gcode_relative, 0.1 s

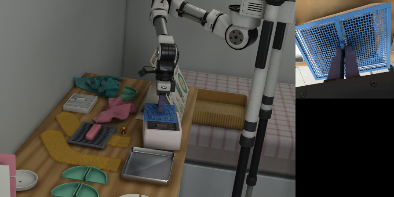R 436 294 128, 0 1 -100, 42 -91 -1, 5. Base. Camera -194 1901 870, 36 -85 -38, -90 -42 8

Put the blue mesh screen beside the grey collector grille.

G91 G1 X16.6 Y10.2 Z0.2 A0.0 B0.0 C-1.0 S0.2
